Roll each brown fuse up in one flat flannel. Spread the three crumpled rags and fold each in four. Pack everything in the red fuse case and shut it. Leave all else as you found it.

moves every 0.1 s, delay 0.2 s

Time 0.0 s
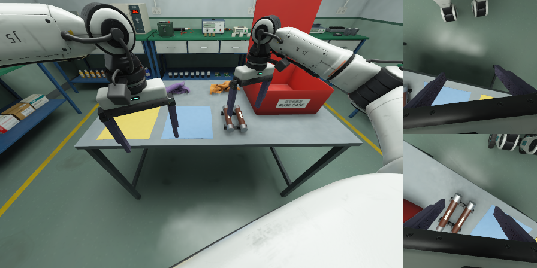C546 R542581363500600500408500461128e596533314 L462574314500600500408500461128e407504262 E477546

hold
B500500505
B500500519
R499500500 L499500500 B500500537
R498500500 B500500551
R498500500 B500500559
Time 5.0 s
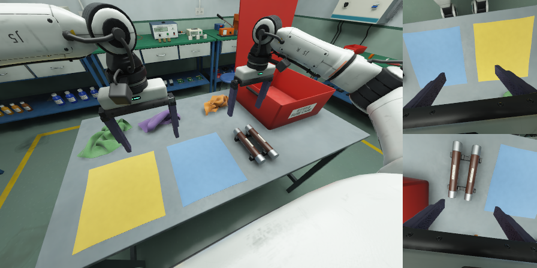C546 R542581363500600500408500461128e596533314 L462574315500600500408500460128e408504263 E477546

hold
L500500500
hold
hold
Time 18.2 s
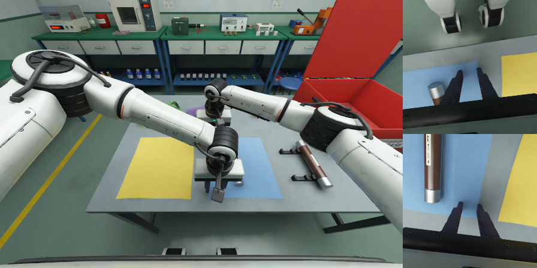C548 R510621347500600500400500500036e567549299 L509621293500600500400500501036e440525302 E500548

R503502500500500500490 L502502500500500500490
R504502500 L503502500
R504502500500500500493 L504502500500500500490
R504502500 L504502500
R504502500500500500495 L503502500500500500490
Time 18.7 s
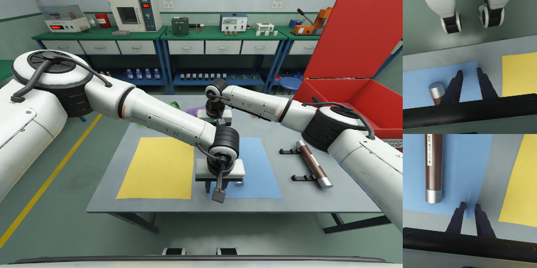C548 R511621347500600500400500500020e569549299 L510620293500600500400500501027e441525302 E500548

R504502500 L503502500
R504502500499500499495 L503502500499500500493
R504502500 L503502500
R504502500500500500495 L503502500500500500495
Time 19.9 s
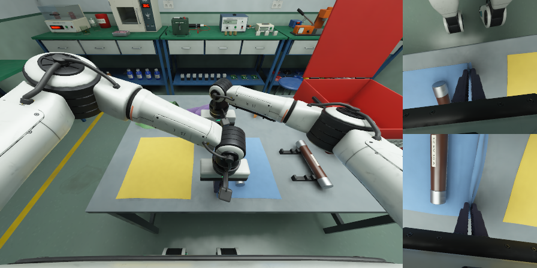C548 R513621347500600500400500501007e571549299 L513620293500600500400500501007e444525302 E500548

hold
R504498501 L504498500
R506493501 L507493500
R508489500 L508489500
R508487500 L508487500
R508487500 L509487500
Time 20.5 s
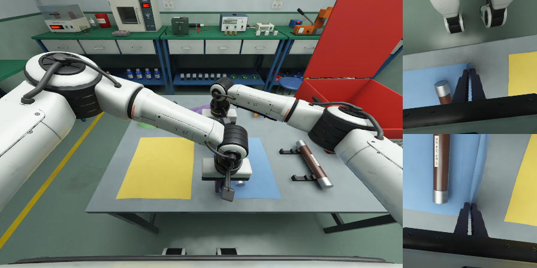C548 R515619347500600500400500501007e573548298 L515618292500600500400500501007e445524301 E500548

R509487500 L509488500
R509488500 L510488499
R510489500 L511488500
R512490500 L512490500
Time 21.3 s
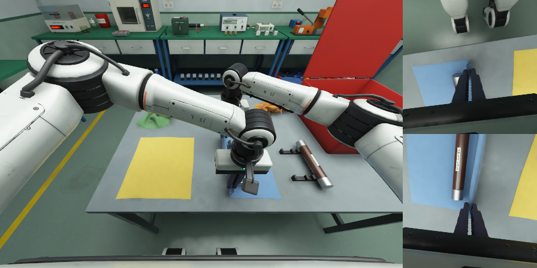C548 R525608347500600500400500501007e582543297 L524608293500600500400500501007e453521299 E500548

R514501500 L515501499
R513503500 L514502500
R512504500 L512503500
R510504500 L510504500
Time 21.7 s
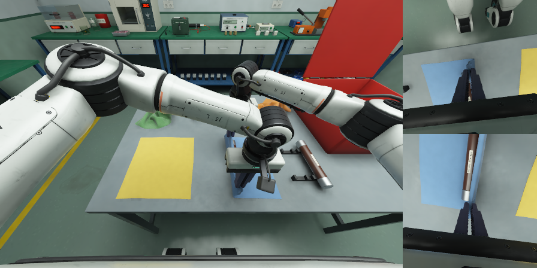C548 R531608347500600500400500501007e586543295 L531608292500600499400500501007e459522298 E500548

R509504500 L508504500
R507504500 L507504500
R505503500 L505503500
L503502500
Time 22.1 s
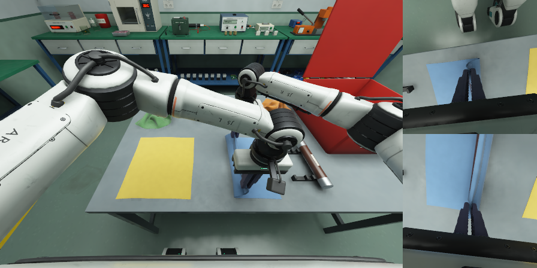C548 R536610347500600500400500501007e589544294 L535609292500600500400500501007e463524297 E500548

hold
hold
hold
R503500500500500499513 L502500500500500499513
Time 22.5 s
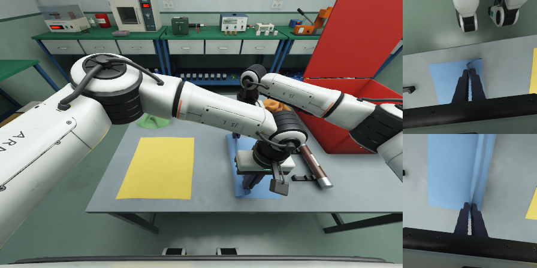C548 R536610347500600500400500501007e589544294 L536610292500600500400500501007e464524297 E500548

R506500500500500498527 L505500500500500498527
R508500500500500497500 L507499500500500496500
R509499501500500496539 L509499500500500495537
R510498501500500495500 L510499500500500495500
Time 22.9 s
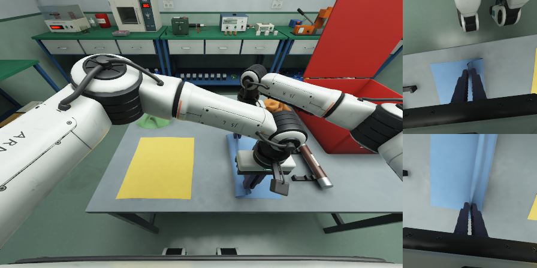C548 R538610347503600500400503501007e590543294 L538610292503600500400503501030e463524297 E500548

R511499500500500494500 L512499500500500495500
R513499499500500494500 L513499500500500494500
R514499500500500494500 L514499500500500494500
R514499500500500494500 L514499500500500494500
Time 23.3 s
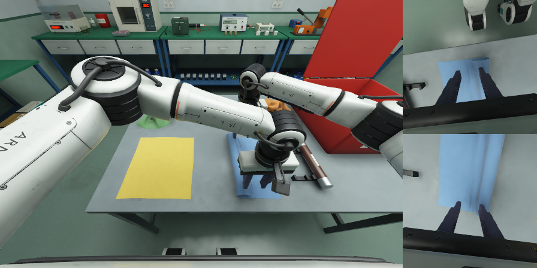C548 R543610347511599500401511501046e589542294 L543610292511599500401511501046e463526297 E500548

R513499500500500494500 L514499500500500494500
R511499500500500495500 L511499500500500495500
R509500500500500497500 L509499500500500497500
R505500500 L505500500500500498500
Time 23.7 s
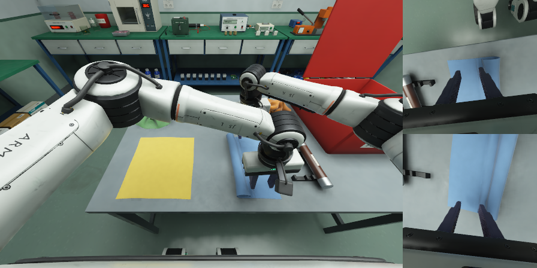C548 R549609347519598500402519501046e590541294 L549609292519598499402519501046e463527297 E500548

R502500500500500499500
hold
hold
R503495499500500501500 L496494502500496498507e493492502
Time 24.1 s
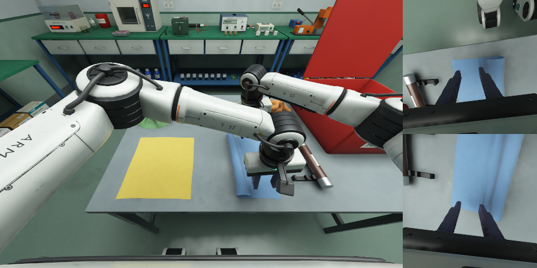C548 R551609347521598500402521501046e590541294 L550609292521598499402521501046e463527297 E500548

R507489498500500502500 L491488504499493496514
R510484497500500503500 L488485506498491494500
R511484496500500503500 L488485506497490493521
R512485496500500503500 L488485506496490493500
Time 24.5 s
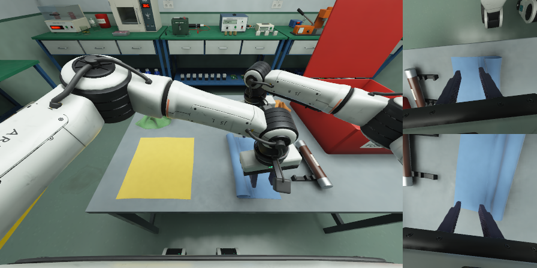C548 R553605346518598500402518501046e594539292 L547605294527596500404527492060e456524299 E500548

R514488495500500503500 L489488506496490493505
R515493494500500503500 L492493507496489492500
R517497493499500503500 L494498507495489492504
R522500490499500502500 L495500507494489492500
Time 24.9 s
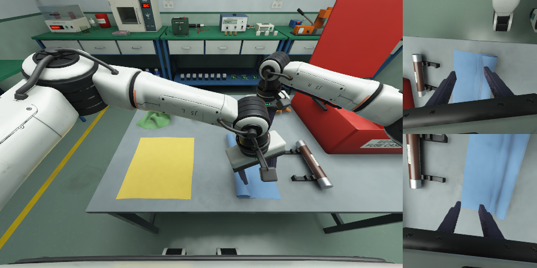C548 R559600344514599501401514501046e601537288 L543600297538593500410537475072e443524301 E500548

R526501487500500502503 L495500508494489492504
R529500484500500503500 L495500507494488492500
R532500483500500503504 L496500508493488491504
R534500482500500503500 L496501509492488491500
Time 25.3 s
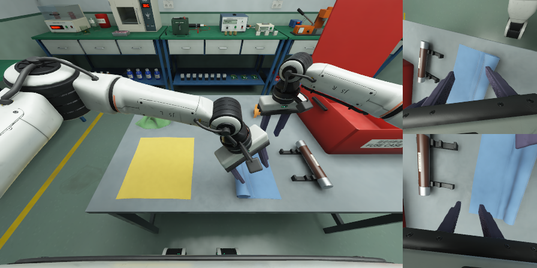C548 R570600338510600500400510501046e611537280 L540600300549587500422544456080e433528302 E500548

R535500480499500503506 L496501510492488491504
R536500479499500503500 L496500509491488490500
R536500480500500502507 L497500509490488490505
R535500481500500502500 L497501510490488490500
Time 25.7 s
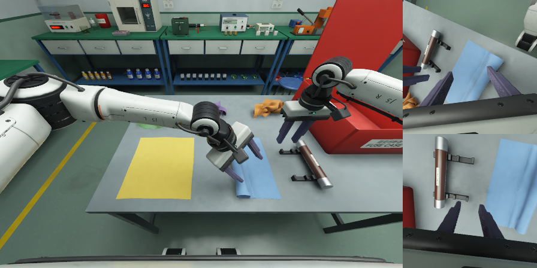C548 R586600330505600500400505500052e623537266 L538600304561579499439547437088e423534301 E500548

R533500481499500502500 L497501510490488491504
R530500482499500502500 L496501509489489491500
R527500484500500502503 L497500509489490490504
R522500487 L497500509489490490500
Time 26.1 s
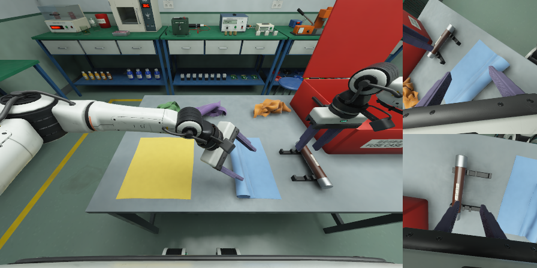C548 R600600321502600500400502500053e630536253 L537600308572569499458543420097e415542298 E500548

R517500490 L497501509489490491504
R510501495499500500500 L498501509489491491500
L499501509489493491504
R500500500 L498501508490493492500
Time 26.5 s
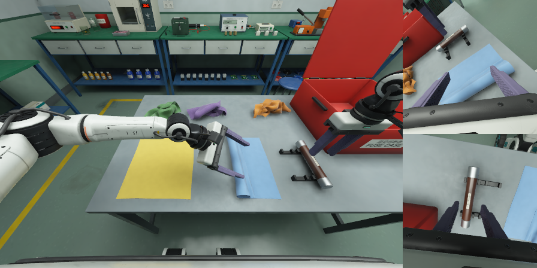C548 R608600317500600500400500500056e632535246 L536600312581558500476533409105e409550295 E500548

L498500507490494493504
L499500506491495493500
L499501506492495493505
L500501506492496494500
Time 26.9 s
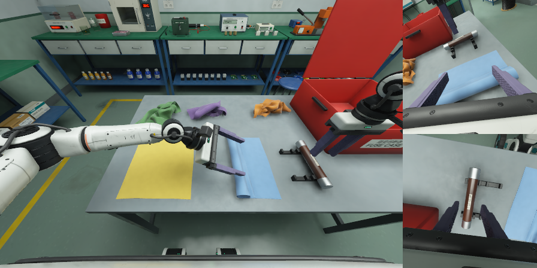C548 R608600317500600500400500500056e632535246 L535601316587548499488520403113e406558291 E500548

L500501505493497495500
L500501503495497496500
L500502503496497497500
L501504503496498497500
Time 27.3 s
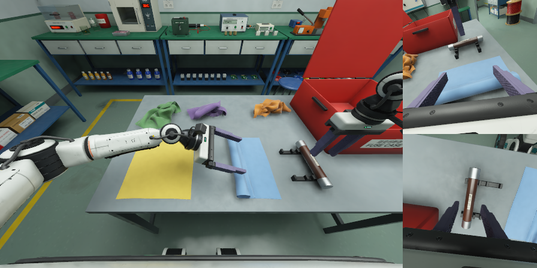C548 R608600317500600500400500500056e632535246 L535601318591541499494511401118e406564288 E500548

L501507503496498497500
L502510501496498497500
L503510502497499497500
L503511501497499498500
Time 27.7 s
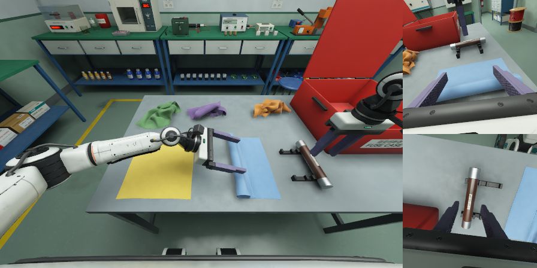C548 R608600317500600500400500500056e632535246 L535604319593537500498504400118e406569285 E500548

L502511502498499499500
L502509501498499499500
L502507501
L501504501499500499500
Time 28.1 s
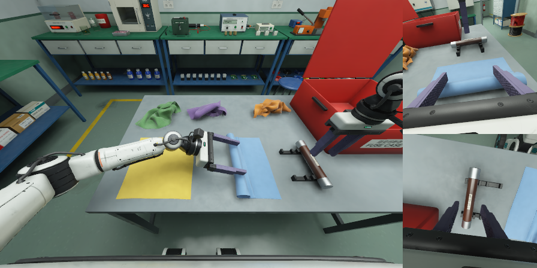C548 R608600317500600500400500500056e632535246 L537609319594535500499501400118e409574283 E500548

hold
hold
L500500499
hold
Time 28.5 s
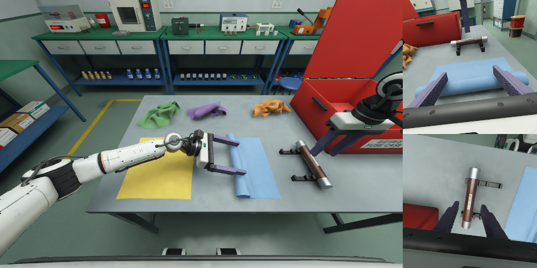C548 R608600317500600500400500500056e632535246 L537610320594534499499500400118e409575283 E500548

L500501500
L500502500
L502502500
L504502500
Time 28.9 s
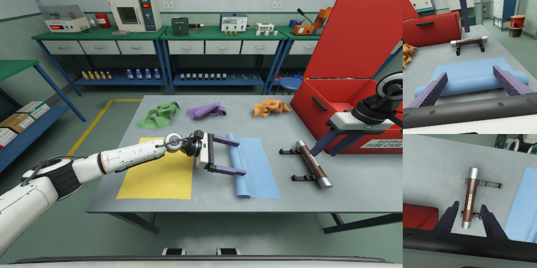C548 R608600317500600500400500500056e632535246 L537610320594534499499500400118e409575283 E500548

L508503500
L511503500
L513503500
L513503500
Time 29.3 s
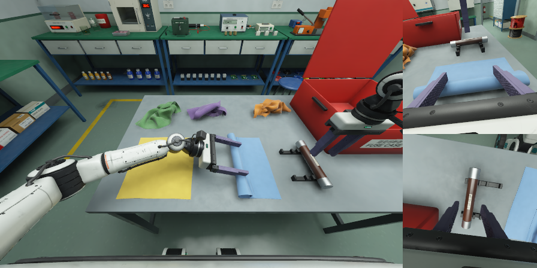C548 R608600317500600500400500500056e632535246 L540611320594534499499500400118e412576283 E500548

L511503500
L508502500
hold
L501501500
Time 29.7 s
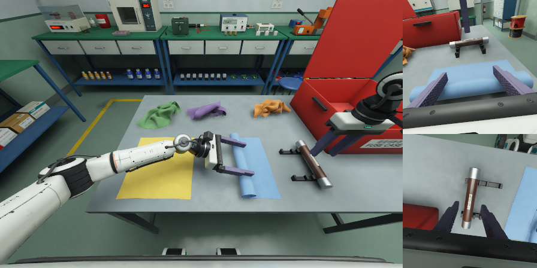C548 R608600317500600500400500500056e632535246 L545611319594534499499500400118e417577285 E500548

hold
hold
L504501500
L508502500
L511503500
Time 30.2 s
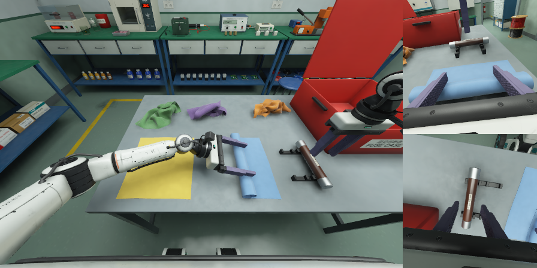C548 R608600317500600500400500500056e632535246 L546611319594534499499500400118e417577285 E500548

L513503500
L513503500
L513503500
L513503500
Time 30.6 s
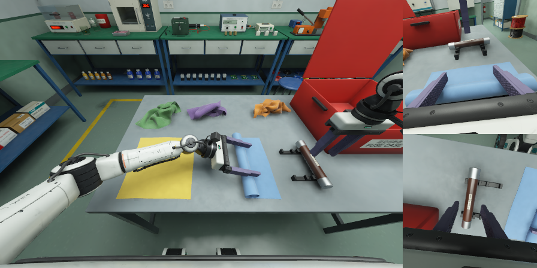C548 R608600317501600500400501500056e632535246 L551612320594534499499500400118e422577286 E500548

L513504500
L513504500
L513504500
L511503500
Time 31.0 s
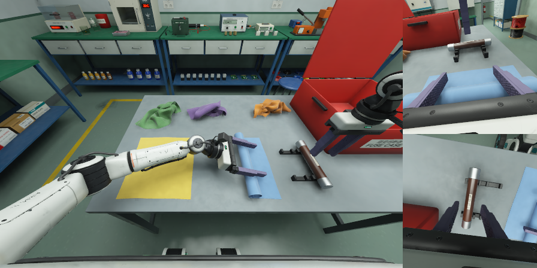C548 R608600317501600500400501500056e632535246 L557613320594534499499500400118e428577287 E500548

L509502500
hold
hold
hold
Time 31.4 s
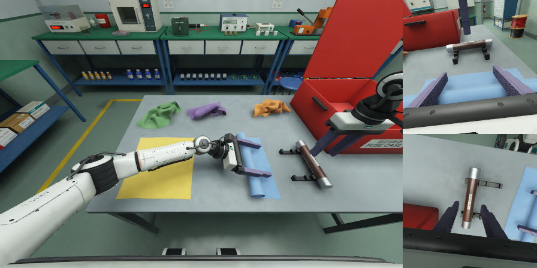C548 R608600317500600500400500500056e632535246 L561614319594534499499500400118e431578287 E500548

hold
L505501500
L510502500
L513503500
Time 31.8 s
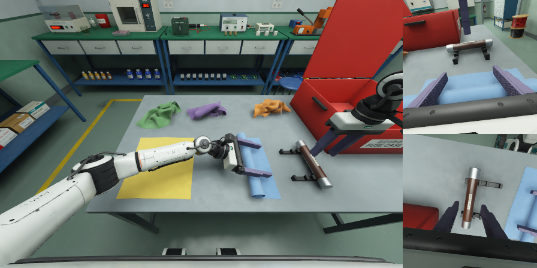C548 R608600317500600500400500500056e632535246 L562614319594534499499500400118e432578287 E500548

L514503500
L515503500
L515503500
L515503500
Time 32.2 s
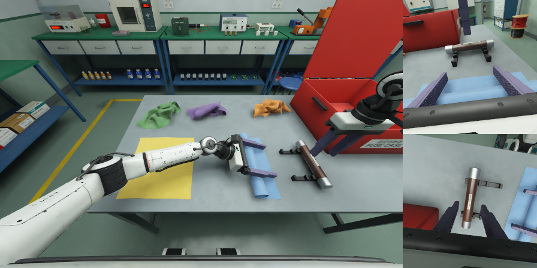C548 R608600317501600500400501500056e632535246 L568615319594534499499500400118e439578287 E500548

L514502500
L511502500
L509502500
hold
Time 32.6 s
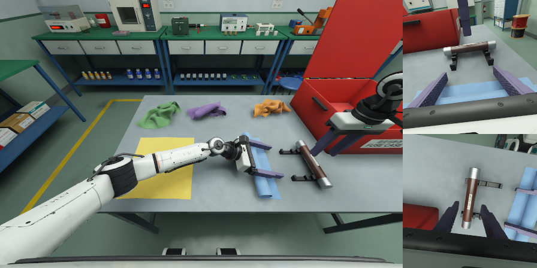C548 R608600317501600500400501500056e632535246 L574616319594534499499500400118e445579286 E500548

hold
L500500500
hold
L500500500500500500496
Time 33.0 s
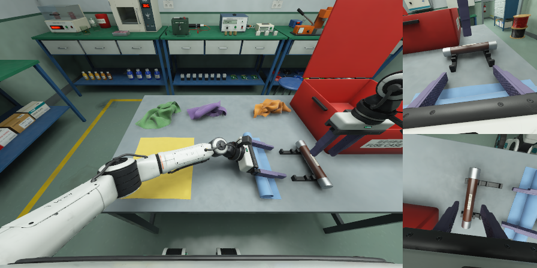C548 R608600317500600500400500500056e632535246 L575616319594534499499500400118e446579286 E500548

L499497500
L498494500500500500490
L497492501500500500491
L495491500500500500476
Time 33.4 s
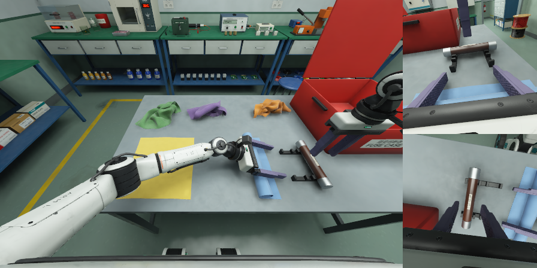C548 R608600317500600500400500500056e632535246 L575615319594535499499500400117e445578287 E500548

L488490499e483491507
L481489498500500499468e476491508
L474488497e469491506
L471488495500500500484e467492503
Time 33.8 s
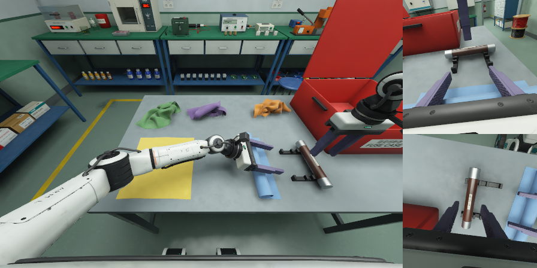C548 R608600317500600500400500500056e632535246 L569611319594534500500500400076e438574290 E500548

L474490496
L480494497
L489499498
L496504498500501500496
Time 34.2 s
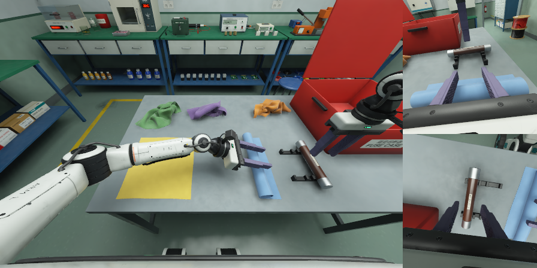C548 R608600317500600500400500500056e632535246 L558607317594534500500500400060e426571291 E500548

L499507498
L500508500
L502507500
L504505500
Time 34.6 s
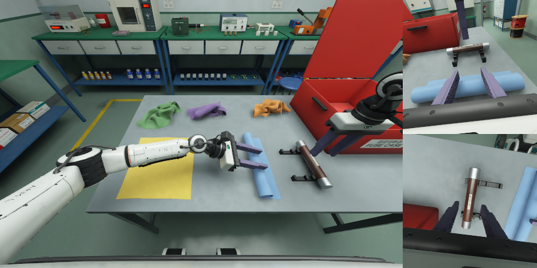C548 R608600317500600500400500500056e632535246 L557609317594534499499500400056e425573289 E500548

L507504500
L511505500
L514506500
L516506500
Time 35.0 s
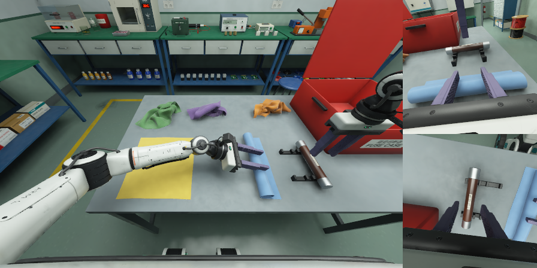C548 R608600317501600500400501500056e632535246 L560611317594534499499500400056e429575289 E500548

L518506500
L520507500
L521507500
L521507500
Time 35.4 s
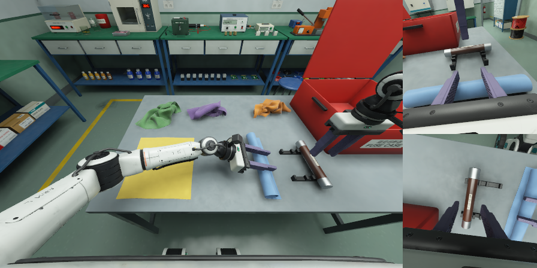C548 R608600317501600500400501500056e632535246 L569612317594534499499500400056e437576289 E500548

L521507500
L521506500
L521505500
L520504500500499500500
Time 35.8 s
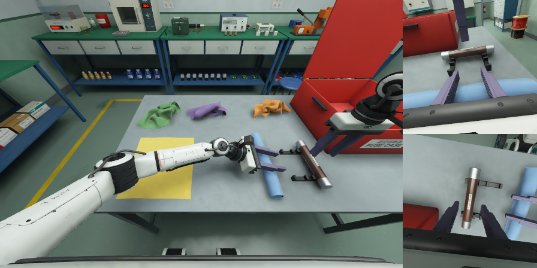C548 R608600317501600500400501500056e632535246 L578614317594534499499500400056e447576287 E500548

L518503500
L516502500
L514501500
L511501500
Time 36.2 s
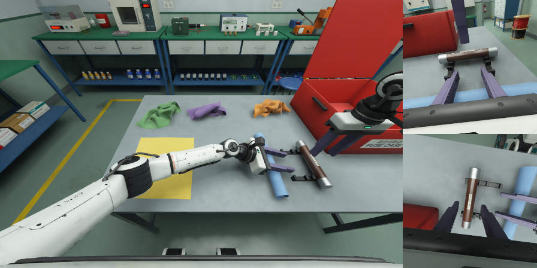C548 R608600317501600500400501500056e632535246 L586615317594534499499500400056e457577285 E500548

L506501500
hold
hold
hold
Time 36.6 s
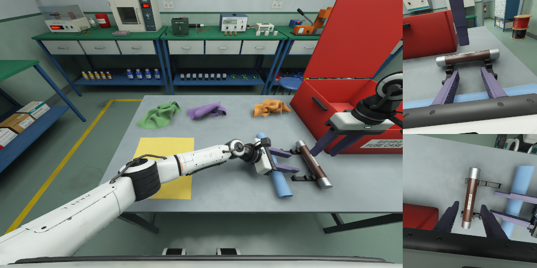C548 R608600317500600500400500500056e632535246 L589615317594534500500500400056e460576284 E500548

hold
hold
L500500501
hold
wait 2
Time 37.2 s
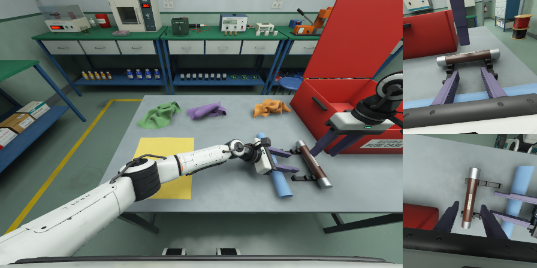C548 R608600317500600500400500500056e632535246 L589615317594534500500500400056e460576284 E500548

L498496500
L497492500
L496490500
L495489500
L491487501501501501500
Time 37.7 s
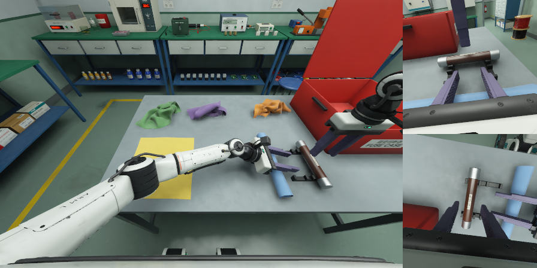C548 R608600317500600500400500500056e632535246 L588613317594534500500500400056e458575286 E500548

R500501500 L485486501502501502500
L476484501503502503500
L466482501505502504500
L458481501507503506500
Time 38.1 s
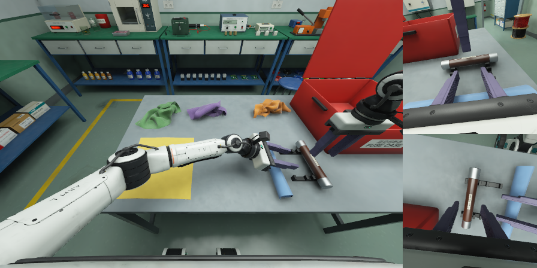C548 R608600317500600500400500500056e632535246 L583607317593536500499502400056e449569292 E500548

L453481502508504507500
R500501500 L451483503508505508500e458464510
R500503500 L451486502509506508500e460468505
R500508500 L453490502508506508500e463475500
